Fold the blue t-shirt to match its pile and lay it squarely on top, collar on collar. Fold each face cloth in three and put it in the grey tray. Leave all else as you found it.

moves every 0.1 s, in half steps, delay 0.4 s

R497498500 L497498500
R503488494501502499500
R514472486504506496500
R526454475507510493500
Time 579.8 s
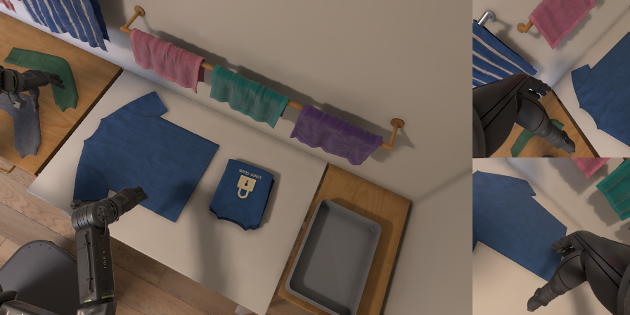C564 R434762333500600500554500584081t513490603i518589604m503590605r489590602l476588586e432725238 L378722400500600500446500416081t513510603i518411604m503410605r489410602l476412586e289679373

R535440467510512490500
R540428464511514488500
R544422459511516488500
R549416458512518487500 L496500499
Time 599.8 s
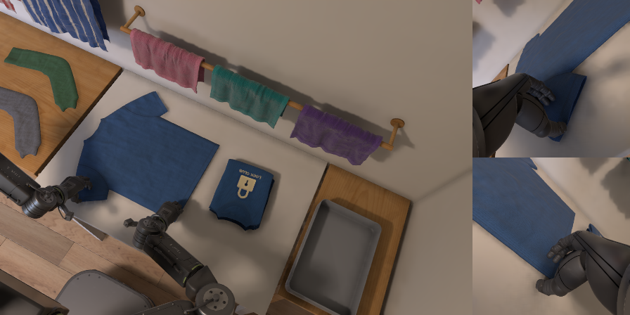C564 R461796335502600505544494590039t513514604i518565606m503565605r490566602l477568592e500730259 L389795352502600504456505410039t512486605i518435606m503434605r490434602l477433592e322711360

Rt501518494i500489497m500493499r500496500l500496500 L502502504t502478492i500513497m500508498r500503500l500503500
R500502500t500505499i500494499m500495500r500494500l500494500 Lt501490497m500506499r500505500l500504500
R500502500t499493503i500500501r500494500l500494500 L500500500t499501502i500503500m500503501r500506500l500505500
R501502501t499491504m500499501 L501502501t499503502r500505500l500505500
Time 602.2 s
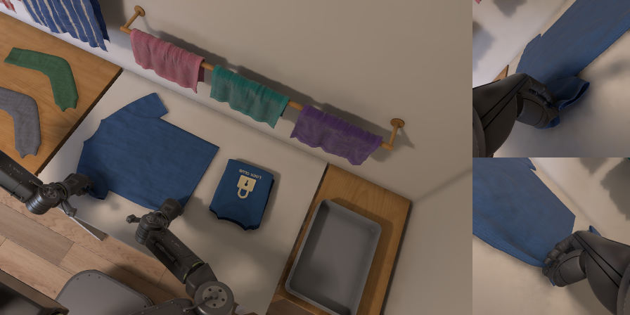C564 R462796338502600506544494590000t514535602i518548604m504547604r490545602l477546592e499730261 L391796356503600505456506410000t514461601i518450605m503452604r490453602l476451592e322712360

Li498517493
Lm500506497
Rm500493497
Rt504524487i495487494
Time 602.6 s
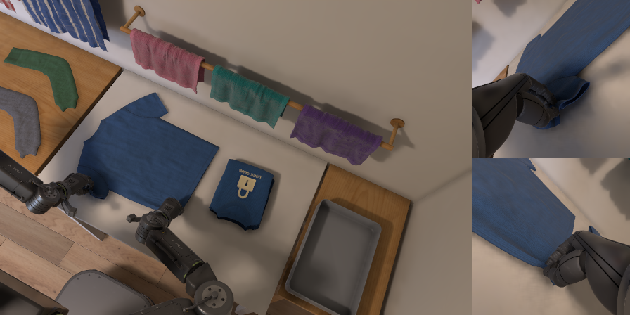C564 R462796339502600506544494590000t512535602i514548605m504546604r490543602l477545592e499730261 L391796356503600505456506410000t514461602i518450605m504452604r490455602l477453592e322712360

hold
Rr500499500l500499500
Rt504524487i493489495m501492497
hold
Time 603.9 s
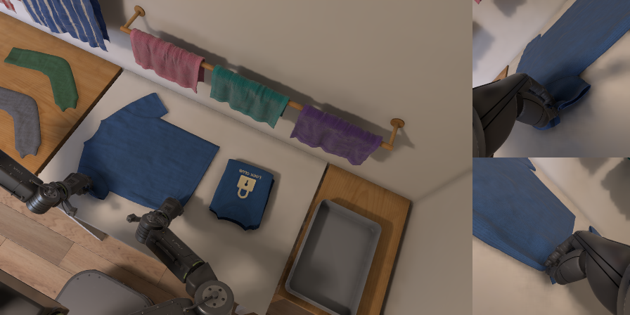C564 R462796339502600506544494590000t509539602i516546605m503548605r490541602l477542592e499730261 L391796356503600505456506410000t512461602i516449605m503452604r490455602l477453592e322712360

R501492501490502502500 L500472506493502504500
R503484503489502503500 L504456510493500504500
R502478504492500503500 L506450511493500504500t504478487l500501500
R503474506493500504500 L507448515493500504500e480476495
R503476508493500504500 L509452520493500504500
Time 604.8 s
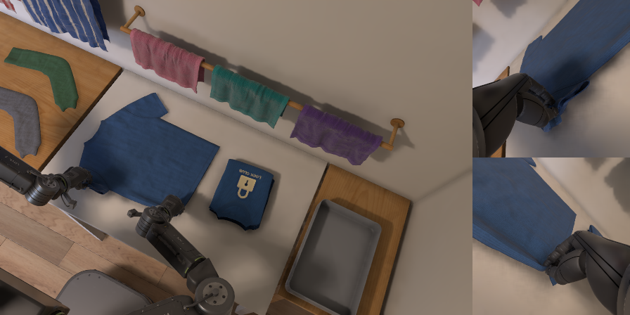C564 R463793340500600499544500590000t509539602i516546605m503548605r490541602l477542592e500727262 L392788358500600500456500410000t512461602i515449605m503452604r490455602l477454592e320705359

R507482515492500503500 L521466542494500503500
R509482517493500502500 L522468543494500503500e518472498
R510484518494500503500 L522472546494500503500e520478500
R510486521493500504500 L524476548493500504500e524482501
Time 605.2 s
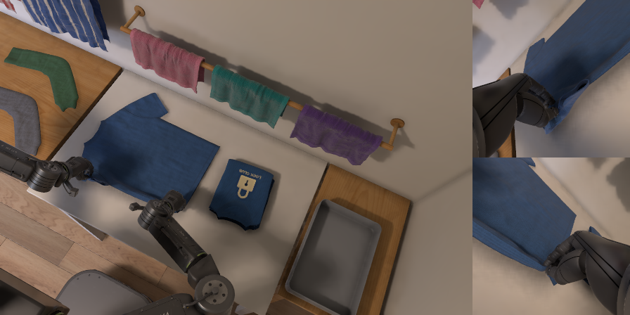C564 R464790342498600496544505589000t509539602i516546605m503548605r490541602l477542592e500725264 L394781363498600496456495410000t512461602i515449605m503452604r490455602l477454592e318701358

R510488521493500504500 L525482549493500504500e526490502
R509490520493500504500 L524486548494500503500
R506494514 L516492532496500502500
R503496506
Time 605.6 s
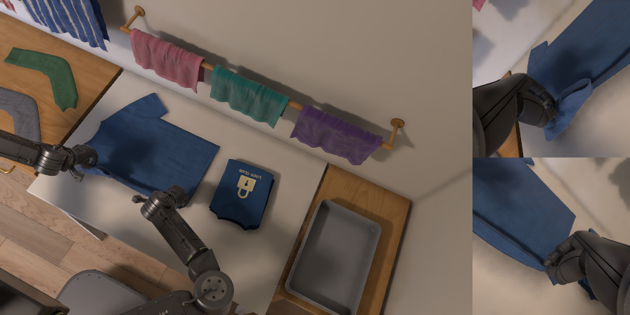C564 R466786345496599490544510589000t509539602i516546605m503548605r490541602l477542592e499723266 L398775371495599491456490411000t512461602i515449605m503452604r490455602l477454592e321696358

hold
L499498499
hold
hold
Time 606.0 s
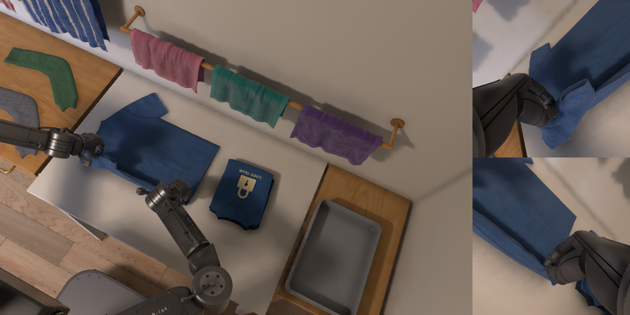C564 R467785348493599486544515588000t509539602i516546605m503548605r490541602l477542592e498722269 L402772379493599487456485411000t512461602i515449605m503452604r490455602l477454592e325695358

hold
hold
R500500497 L500500497
hold
hold
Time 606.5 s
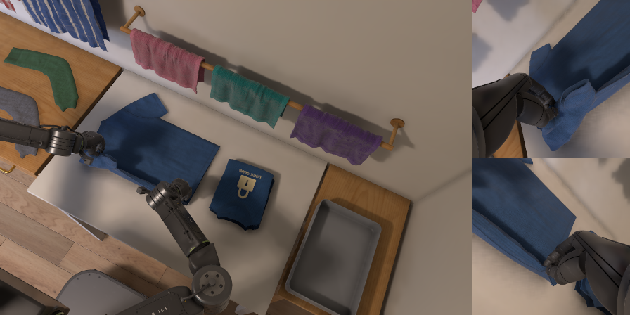C564 R468785349493599486544515588000t509539602i516546605m503548605r490541602l477542592e498722269 L402772380493599487456485411000t512461602i515449605m503452604r490455602l477454592e325695359

hold
R503496506497500500500 L507496515497500500500
R506492514496500502500 L516492532496500502500
R509492520494500503500 L522496546493500502500
R510496521494498503500e491492521 L524502548494500503500
R509500520494500503500 L524508548494500503500
R509502520494500503500 L524514545493500504500
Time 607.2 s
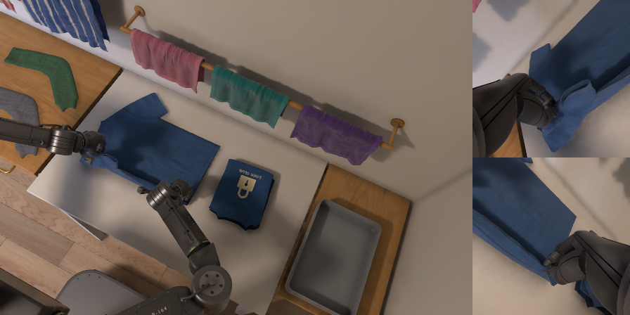C564 R468785349493599485544516588000t509539602i516546605m503548605r490541602l477542592e498722269 L403772381493599486457484411000t512461602i515449605m503452604r490455602l477454592e325695359

R509504517492500503500 L522518543492500503500
R507506515492500503500 L519524541492500503500e544528503
R509508514493500504500 L516528538494500503500e545526502
R506510514494500503500 L515532534494500503500
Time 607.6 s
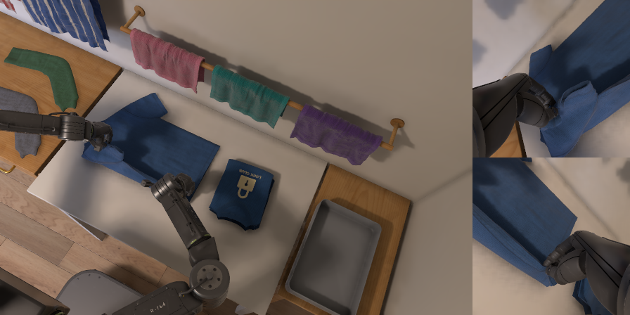C564 R470784352491598482543520588000t509539602i516546605m503548605r490541602l477542592e497721272 L407773389491598482457480412000t512461602i515449605m503452604r490455602l477454592e331697359

R506512511494500503500 L513534529494500503500
R504514510493500502500 L513536527494500503500
R503516508492500503500 L510540521494500503500
R504516507493500504500 L507544515494500503500
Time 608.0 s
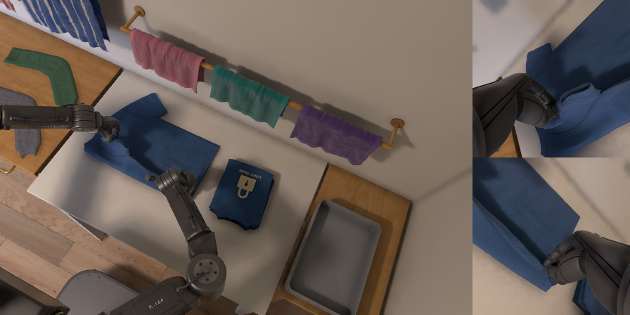C564 R471785355489597477543525587000t509539602i516546605m503548605r490541602l477542592e495721276 L410777396489597477457474413000t512461602i515449605m503452604r490455602l477454592e338702360

R502518504493500504500 L506546511494500503500
R501518501494500503500 L504544507494500503500
R500512500496500502500 L500530503
L499516499
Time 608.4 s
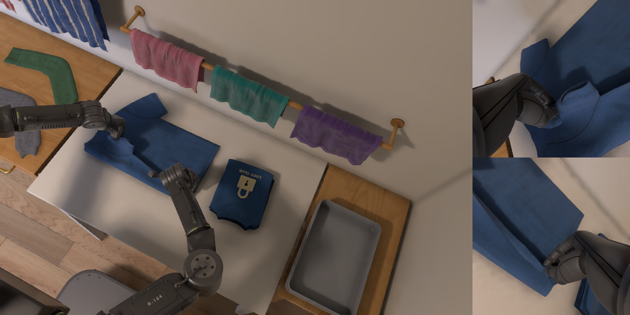C564 R472788358487595473542530585000t509539602i516546605m503548605r490541602l477542592e493722279 L413784401486595472458469415000t512461602i515449605m503452604r490455602l477454592e345708360

hold
hold
hold
L499498499
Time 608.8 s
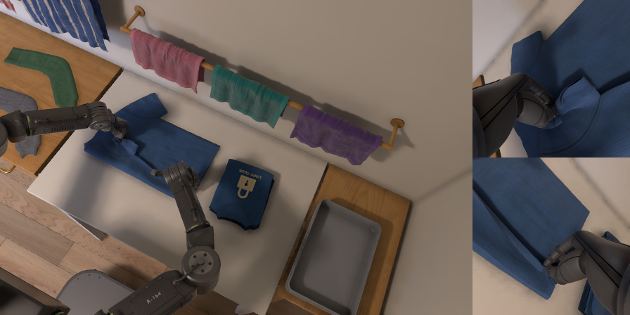C564 R473791358485594470542534584000t509539602i516546605m503548605r490541602l477542592e491724280 L414791403485594469458466416000t512461602i515449605m503452604r490455602l477454592e350714359

hold
hold
hold
R499496499
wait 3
Rt507523487 L499498499m501506498
R499500499503500500500t506516492i500487494m501493497r500502500l500502500 L499496499503500500500t503485492i502513495m501504499r500498500l500498500
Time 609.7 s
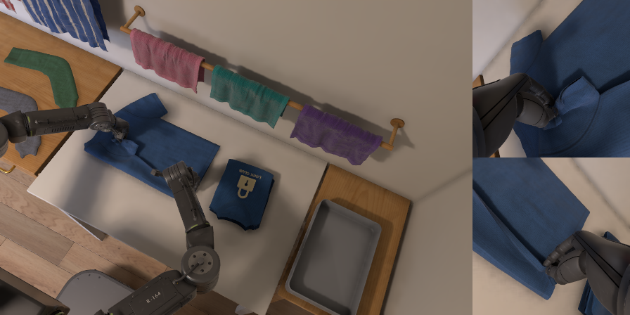C564 R473791358485594469542534584000t509539602i516546605m503548605r490541602l477542592e491724281 L414791403485594469458466416000t512461602i515449605m503452604r490455602l477454592e350715359

R499500499504500498500t504499499i501499498m501501499r500506500l500506500 L499496499504500498500t501502500i502504499m500498501r500493500l499493500
R500500500506500497500t503492502i501502500m501501500r500509500 L500496500506500497500t500510502i501500500m500497501l500495500
R501498501506500497500t504484503i501508500m501507500r500512500l500510500 L500498503507500496500t499518503i500493500m500491501r500490500l501493500
R502498504508500497500t503487503i500506501m500503501r500506500l500505500 L502498504507500496500t499513503i500497501m500496501r500498500l500497500
R503498506508500497500t501489501i500508500m500507500r500508500l501507500 L503498508507500496500t500511501i500494500m500494500r500494500l500493500
R503498508507500496500t500497500i500502500m500502500r500502500l500505500 L503498508508500497500t500502500i500499500m500498500r500498500l500496500
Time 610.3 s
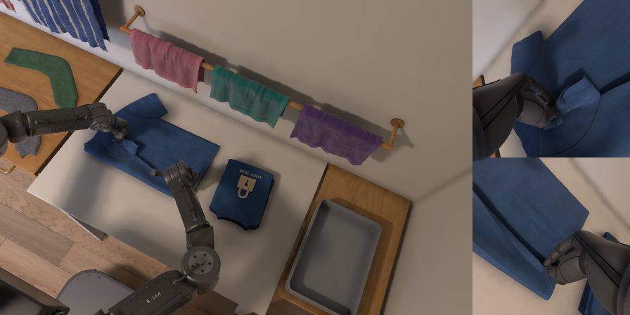C564 R473791359486594471542533585000t509539602i517547605m503549605r490543602l477544592e491724280 L414791403485594470458467415000t513462602i518450605m504452604r490453602l477451592e349714359

R503498508507500496500t500495500i500506500m500506500r500507500l500509500 L503498508508500497500t500505500i500494500m500494500r500493500l500492500
R503498508507500496500t500499500i500502500m500502500r500502500l500504500 L503498508508500497500t500501500i500498500m500498500r500498500l500497500
R504498507508500497500t500494500i500507500m500507500r500507500l500508500 L504498507507500496500t500506500i500494500m500494500r500494500l500494500
R504498507508500497500t500498500i500501500m500502500r500502500l500502500 L504498507507500496500t500501500i500499500m500499500r500499500l500499500
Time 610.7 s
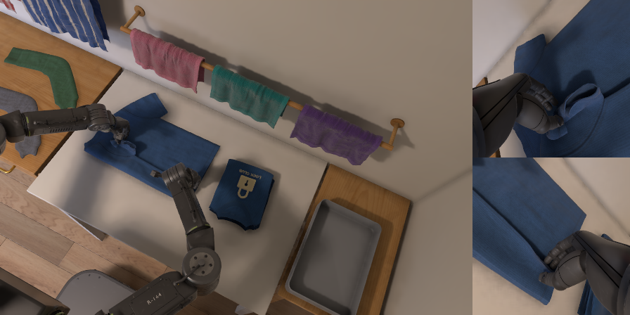C564 R473791359487596474542529586016t513525605i518553605m503553605r490553602l477552592e492724280 L414791404487596474458471414018t512476605i518446606m504445605r490446602l477446592e349714360

R504498510510500496500t500495500i500505500m500505500r500505500l500505500 L506498511508500494500t500504500i500496500m500496500r500496500l500496500
R506496514510500496500t500498500i500502500m500501500r500502500l500501500 L507496515510500496500t500502500i500498500m500499500r500499500l500499500
R507496518510500496500t500496500i500503500m500503500r500503500l500503500 L507494518510500496500t500503500i500497500m500497500r500497500l500497500
R509494520508500494500t500498500 L509494520510500496500m500499500r500499500e517504497
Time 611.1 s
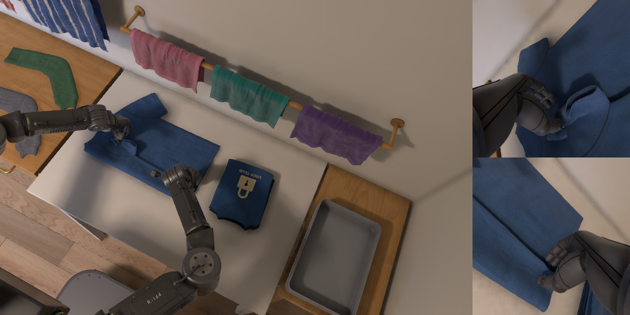C564 R474791361489597478543525587025t513521605i518558605m503558605r490558602l477560592e492724280 L415791406489597478457476413027t512480605i518441605m504441605r490440602l477439592e349714359

R510494518508500494500t500498500i500502500m500502500r500502500l500502500 L509494520510500496500t500502500i500498500m500498500r500498500e515502495
R507494518510500496500t500498500i500502500m500502500l500502500 L509494520510500496500t500502500i500498500m500498500r500498500l500498500
R507494518510500496500 L507494518510500496500
R506492517510500496500 L509490517510500496500
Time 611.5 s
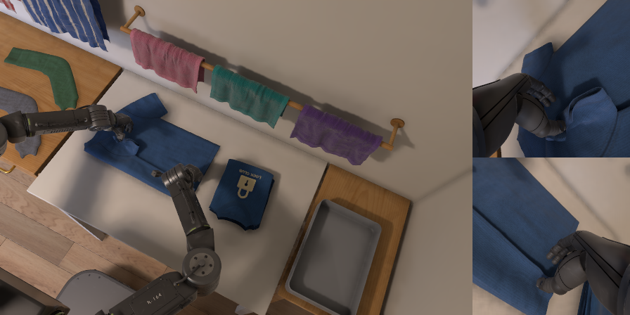C564 R475791364492598484543518588034t513516604i518563605m503563605r490564602l477565592e491725280 L417791409492598484456482412035t512484605i518437605m503437605r490437602l477435592e350715359

R506478514510500496500e499490504 L506478514508500494500
R504462510507500496500e502480504 L504462510507500496500
R504448507507500496500e504474501 L503450508507500496500
R504444507506500497500 L503444506508500497500
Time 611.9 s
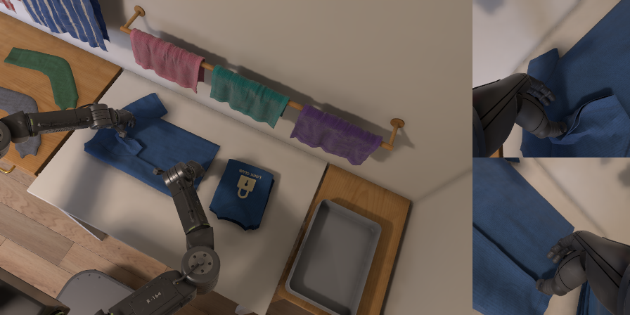C564 R477790368495599489544512589039t513514604i518565605m503565605r490565602l477567592e491725281 L419790413494599489456488411039t512486605i518435605m503435605r490434602l477433592e352715359

R503446506506500497500 L503444506
R504446507506500497500 L502444507506500497500
R503446508507500496500 L502446507506500497500
R502448507507500496500 L502448507507500496500
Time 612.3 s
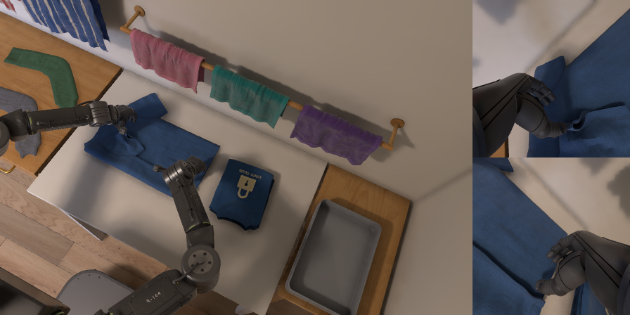C564 R478786370497600493544507590040t513513604i518565605m503566605r490565602l477568592e491722281 L420786416497600493456492411040t512487605i518435605m503434605r490434602l477432592e351712359

R500464503 L500464503e501480499
R500480500503500500500 L500480500
hold
hold
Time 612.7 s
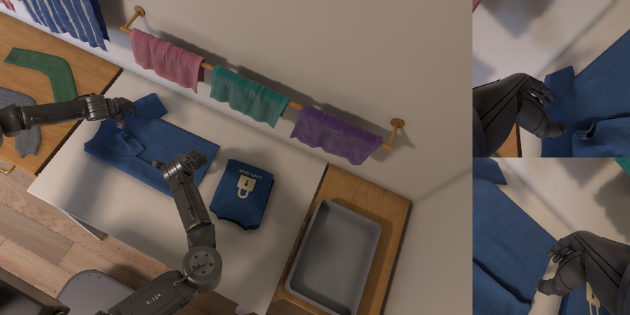C564 R480776372499600498544503590040t513513604i518565605m503566605r490565602l477568592e492719280 L421775418499600498456497410040t512487605i518435605m503434605r490434602l477432592e349708359

hold
hold
hold
hold
